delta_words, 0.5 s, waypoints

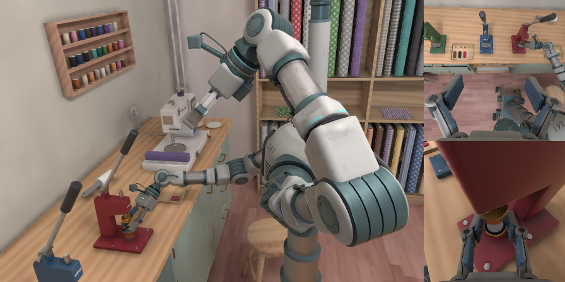R -375 806 1019, -58 54 -61, -72 2 70, 38. L -49 237 646, -65 73 21, 28 -2 96, 96. Base. Camera 881, -3 42 91, 100 7 0

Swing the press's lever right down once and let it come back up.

R right 47 up 49 away 46 tipaway 1 ccw 4 tipleft 3 open 26 L right 0 B500500500
